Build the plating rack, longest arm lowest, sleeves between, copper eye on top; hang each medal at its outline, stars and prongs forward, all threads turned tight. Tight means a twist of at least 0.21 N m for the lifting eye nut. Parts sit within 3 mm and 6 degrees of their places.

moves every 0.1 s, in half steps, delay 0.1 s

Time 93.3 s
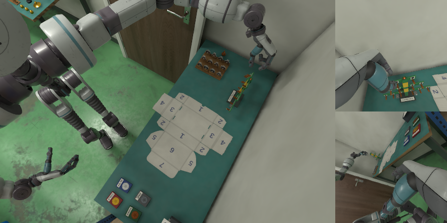C570 R349774287526502597593527474119t521486652i530630654m506630655e228692247 L614716391489595471408501539014t522466653i523418655m509446593e493668465

hold
hold
hold
hold
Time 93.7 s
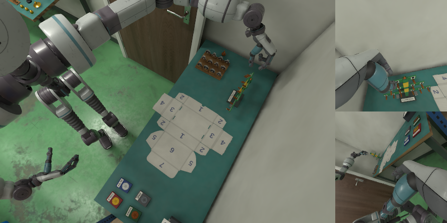C570 R349774287526502597593527475119t521486652i530630654m506630655e229692246 L615716391490595471408502539014t522466653i523418655m509446593e492668465

hold
hold
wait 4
L499502498e499506498
Le499508498
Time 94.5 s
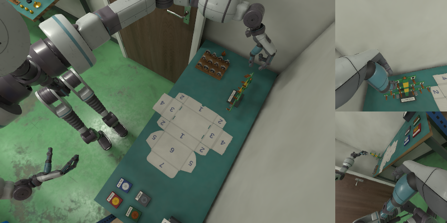C570 R349774287526502597593527475119t521486652i530630654m506630655e229692246 L615716391490595470408502539014t522466653i523418655m509446593e492668465

hold
Re501500502 L502498499e501508497
Le500508496
hold
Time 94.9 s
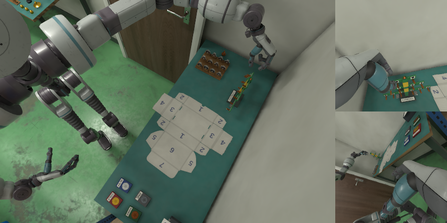C570 R349774287526502597593527475119t521486652i530630654m506630655e229692245 L614716391490595471408502539014t522466653i523418655m509446593e492669465

Le501510497
L499504498
Re502498499 Le501512497
hold
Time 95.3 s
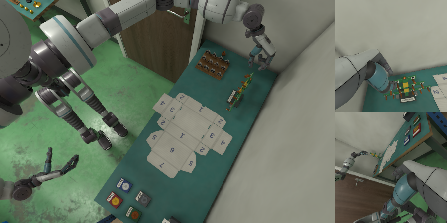C570 R349774287526502597593527475119t521486652i530630654m506630655e229692245 L614716391490595471408502539014t522466653i523418655m509446593e492671465

Le501516494
hold
L501500497e502518496
Le502522496
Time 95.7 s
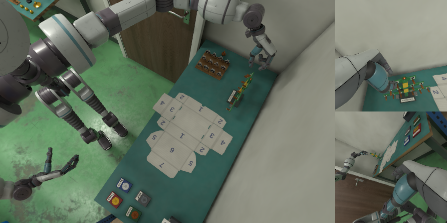C570 R349774287526502597593527475119t521486652i530630654m506630655e229692246 L615716391490595471408502539014t522466653i523418655m509446593e492673464

Le500528496
Le501526494
Le502530492
Le504536491
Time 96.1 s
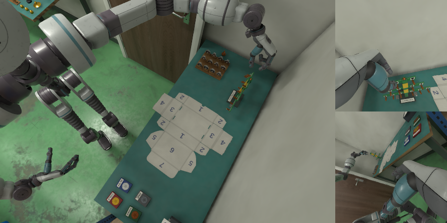C570 R349774287526502597593527475119t521486652i530630654m506630655e229692246 L615716391490595471408503539014t522466653i523418655m509446593e493678464

L501498497e503538489
Le503542486
Le505546481
Le505546478
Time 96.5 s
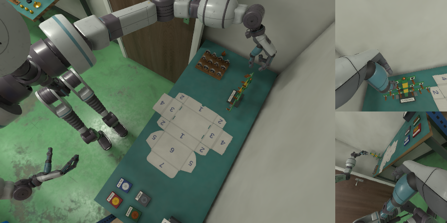C570 R349774287526502597593527475119t521486652i530630654m506630655e229692245 L615716391490595471408503539014t522466653i523418655m509446593e493686461

L501500497e504546476
Le506544475
Le506544472
Le506544468
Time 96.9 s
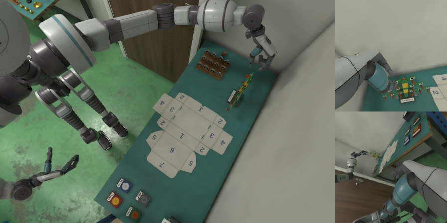C570 R349774287526502597593527475119t521486652i530630654m506630655e229692246 L615716391490595470408503539014t522466653i523418655m509446593e494697456

Le507544465
L499500498500502500500e507542462
Le507540462
Le508536460
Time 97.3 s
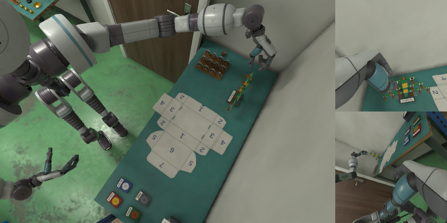C570 R349774287526502597593527475119t521486652i530630654m506630655e229692246 L614716391490595470408503539014t522466653i523418655m509446593e495706449

Le509534457
Le509532457
Le509530454
Le508530453
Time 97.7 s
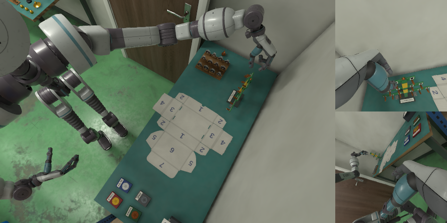C570 R349774287526502597593527475119t521486652i530630654m506630655e229692246 L615716391490595470408503539014t522466653i523418655m509446593e497714440

L502498499e510524451
Le507516465
hold
hold
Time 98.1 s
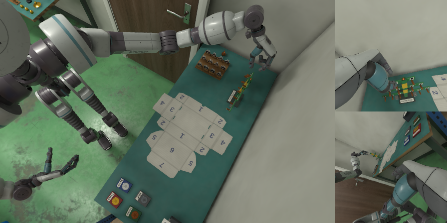C570 R349774287526502597593527475119t521486652i530630654m506630655e229692246 L615716391490595470408503539014t522466653i523418655m509446593e498719431

hold
L495508510500490500500t499503500i499498500
L492518521500480500500t500506500i499494500
L488530533501468502500t500508500i499492500
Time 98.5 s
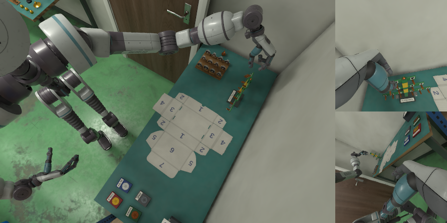C570 R349774287526502597593527475119t521486652i530630654m506630655e229692246 L614717392491595470406503535016t522467653i523417655m509446593e498720431

L484536546501456502500t500506500
L479544558500446500500
L476550564500438500500
L475554565500436500500
